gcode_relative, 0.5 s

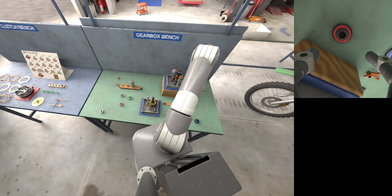R 486 -522 129, -2 1 -100, -100 -9 1, 82, tips 0 -54 176, 30 125 157, 0 51 178, -30 125 157. Base. Head -19 58. Camera 6 133 892, 51 -17 -84, -33 -95 0

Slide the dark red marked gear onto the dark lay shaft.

G91 G1 X0.1 Y-6.7 Z-56.2 A-0.2 B-0.4 C-1.4 S81.9
